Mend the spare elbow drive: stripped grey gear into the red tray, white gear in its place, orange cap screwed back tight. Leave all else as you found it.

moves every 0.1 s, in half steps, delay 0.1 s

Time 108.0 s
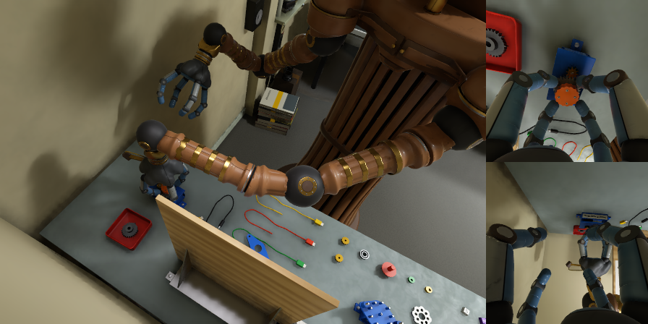C556 R456689434456561435544451425100t500440679i559500679m500560679r441500679e543715534 L452720370500600500449500586052t500536678i535500678m500464679r464500679e552658341

hold
L506498500500502503500t500496501i496500501m500506500r505500500
L506498500500506503500
L503498500500510500500t500495500i495500500m500506500r506500500
L501496499500518500500t500494500i494500500m500506500r506500500
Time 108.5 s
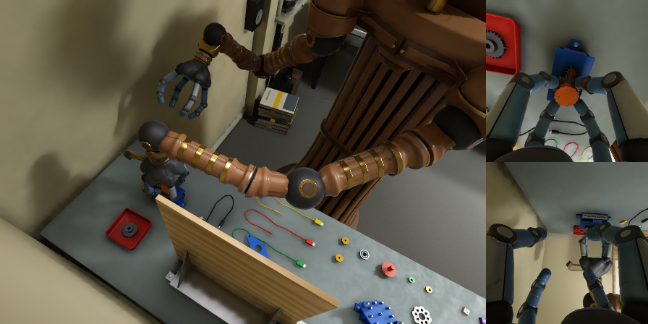C556 R456688434456561435544451425100t500440679i559500679m500560679r441500679e543715534 L452720370499600500452499588044t500532679i532500679m500469679r468500679e553658340

L503496500500534500500t500494500i494500500m500506500r506500500
L503498500500552500500t500495500i494500500m500501500r503500500e496486504
L503498500500572500500t500497498i495500497m501506497r505500497e494476500
L504498499500586500500t500493496i488500494m501514493r512500494
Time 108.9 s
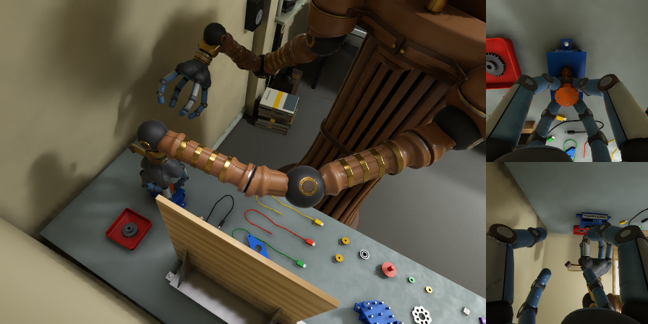C556 R456688434456561435544451425100t500440679i559500679m500560679r441500679e543715534 L452719370500600500482500598038t500528680i529500680m499470680r471500680e552657340

L504500499501592499500t500489493i482501490m501520490r519500490
L503498500501594499500t500488493e497486508
L503496500500594500500t500488494i482500491r518499491
L503496500500594500500
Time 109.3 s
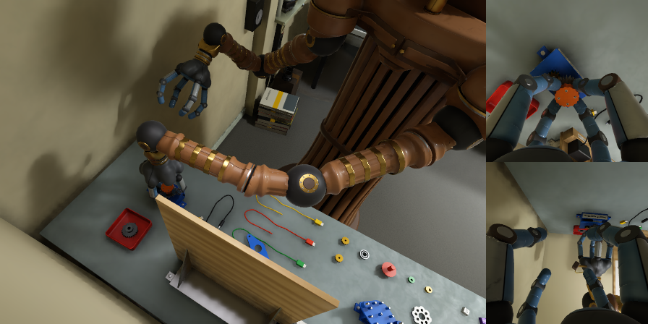C556 R456688434456561435544451425100t500440679i559500679m500560679r441500679e543715534 L452720370500600500550499586035t500528678i528500679m499472679r472501679e552654339

L503496500500594500500
L503496500500594500500e497486506
L503496500500594500500
L503496500501594499500
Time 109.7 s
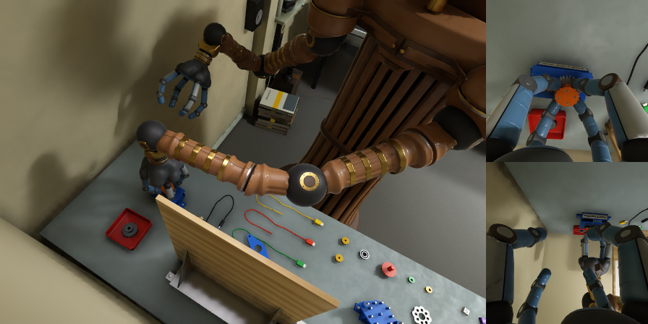C556 R456688434456561435544451425100t500440679i559500679m500560679r441500679e543715534 L452720370500600500595500531035t500528678i528500679m499472679r473501679e552652339

L503496500501594499500
L504496501500594500500e496488507
L504496501500594500500
L504496501500596500500
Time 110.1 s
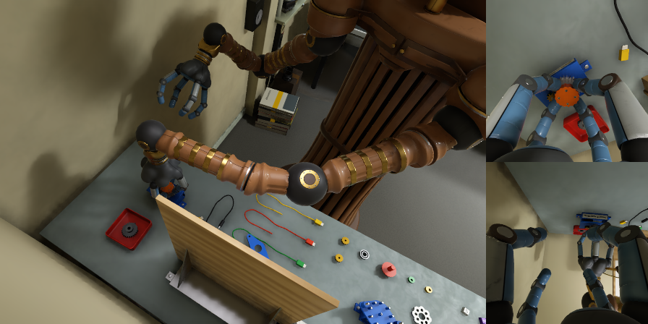C556 R456689434456561435544451425100t500440679i559500679m500560679r441500679e543715534 L452720370501600500588499452035t500528678i528500679m499472679r472501679e551650339

L504496501500596500500e496490507
L503496500500594500500
L503496500500594500500
L504496501500594500500
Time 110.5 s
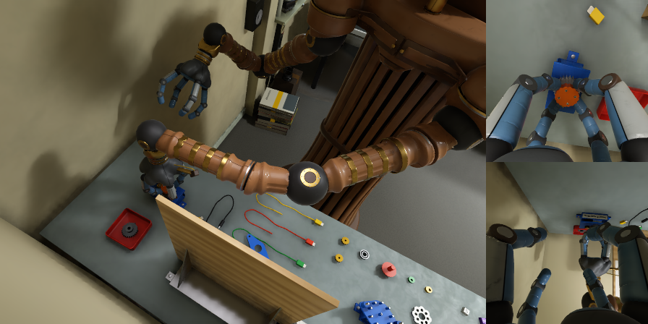C556 R456689434456561435544451425100t500440679i559500679m500560679r441500679e543715534 L452720370501600499541499409035t500528678i528500679m499473679r473501679e551649338

L504498501500594500500e497490506
L503496500500594500500
L503496500500594500500
L503496500500594500500
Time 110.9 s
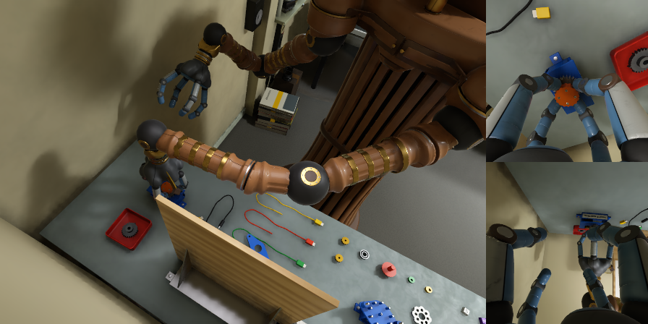C556 R456689434456561435544451425100t500440679i559500679m500560679r441500679e543715534 L452720370500600499470499404035t500528678i528500679m499473679r473501679e551647338

L504496499500594500500e499494504
L504498499500594500500
L503498500500594500500
L504496501500594500500e497492506
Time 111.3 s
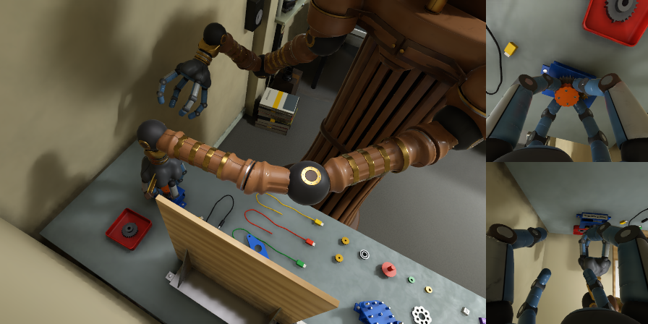C556 R456689434456561435544451425100t500440679i559500679m500560679r441500679e543715534 L452720370500600499410500456035t500528678i528500679m499473679r473501679e551647337

L504496501501594501500
L503496500501576501500
L503496500500538500500
hold
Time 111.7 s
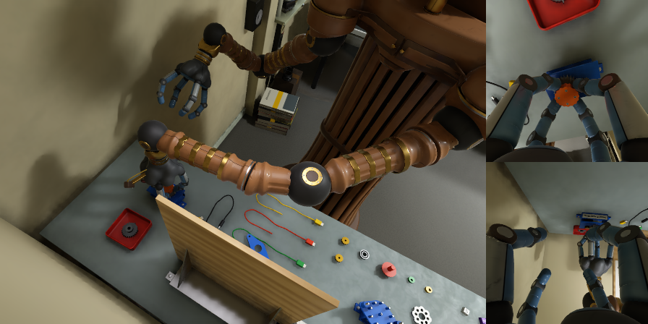C556 R456688434456561435544451425100t500440679i559500679m500560679r441500679e543715534 L452720370500600500400500508035t500528678i528500679m500472679r473501679e551646337

hold
L504496499500496500500t500491496i485500493m500515493r514498493
L504496499500492500500t500496499i494500498m500506498r505499498
L504496501500488500500t500501500i501500500m500499500r499500500
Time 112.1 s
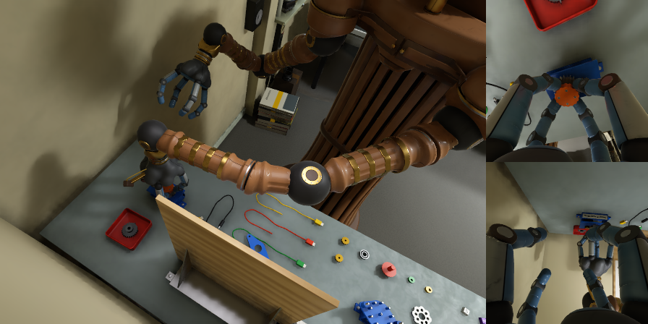C556 R456689434456561435544451425100t500440679i559500679m500560679r441500679e543715534 L452720370500600500400500506036t500528679i528501679m500472679r473500679e551646337

L504498501500482500500m500499500
L504498499501466501500t500502499i501499499m499498499r498501499
L504498499501448501500t500502499i502499499m499498499r498501499e499500504
L504498499500428500500t500505500i505499500m499495500r495500500
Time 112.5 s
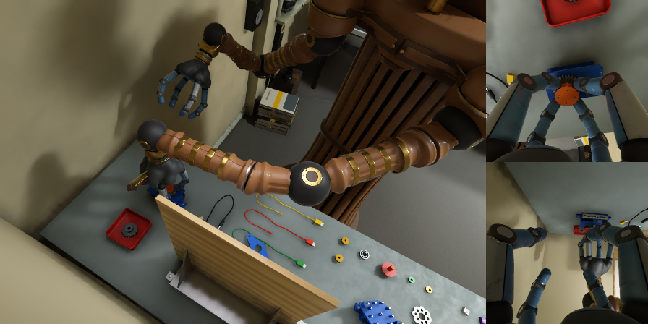C556 R456689434456561435544451425100t500440679i559500679m500560679r441500679e543715534 L452720370499600500401500485040t500530678i530501679m500470679r470500678e551646337

L503498500499414499500i504500500m500496500r495500500
L504500501500408500500e493502513
L503498500499406501500i501500500
L503496497499406501500r500500501
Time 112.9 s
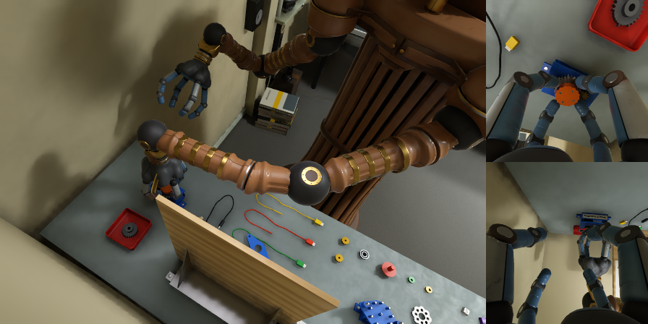C556 R456689434456561435544451425100t500440679i559500679m500560679r441500679e543715534 L452720370500600499438499422049t500535679i534500679m500466679r465500678e551647337

L504498501500406500500
L504498501500406500500
L503498500500406500500
L503498500500406500500
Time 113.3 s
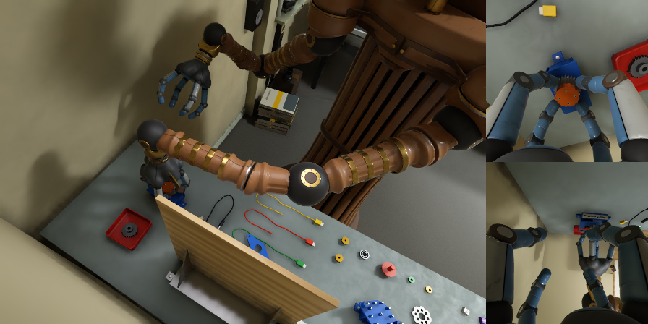C556 R456689434456561435544451425100t500440679i559500679m500560679r441500679e543715534 L452720370500600499506499400049t500535679i534500679m500466679r466500679e551649338

L503498500500406500500
L503498500500406500500e500504511
L504498499500406500500
L504498499500406500500
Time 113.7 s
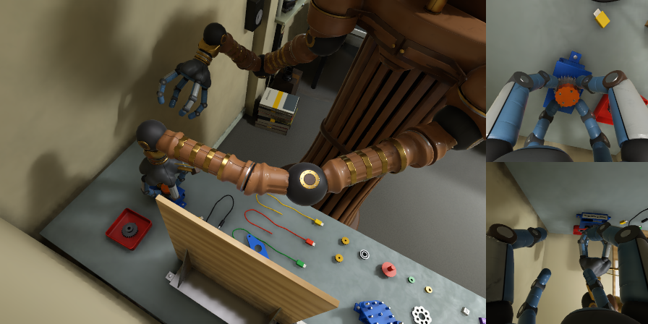C556 R456689434456561435544451425100t500440679i559500679m500560679r441500679e543715534 L452720370501600500571499430049t500535679i534500679m500466679r466500679e551651339

L504498501500406500500e497504511
L503498500500406500500
L503498500500408500500
L504498501500408500500e497506511
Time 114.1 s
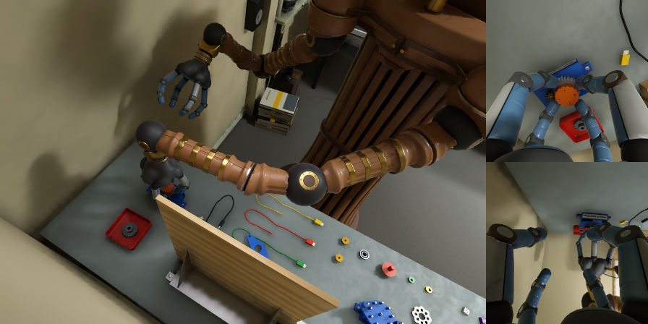C556 R456689434456561435544451425100t500440679i559500679m500560679r441500679e543715534 L452720370501600500600499494049t500535679i534500679m500466679r466500679e551653340

L504498499499406501500
L504498499499406501500
L504498499500406500500e500504508
L503498500500406500500
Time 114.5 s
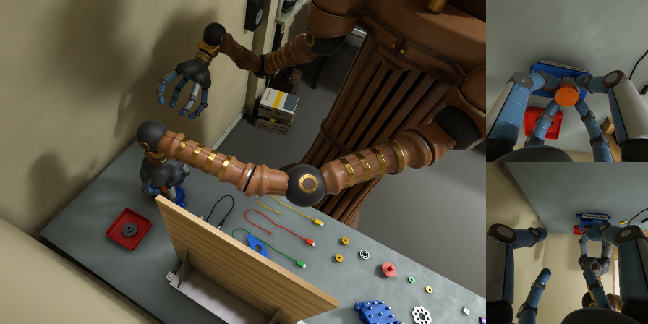C556 R456689434456561435544451425100t500440679i559500679m500560679r441500679e543715534 L452720370501600500584499555049t500535679i534500679m500466679r466500679e552654340

L503498500500406500500
L504498501500406500500
L504498499499406501500e500506506
L503498500499406501500
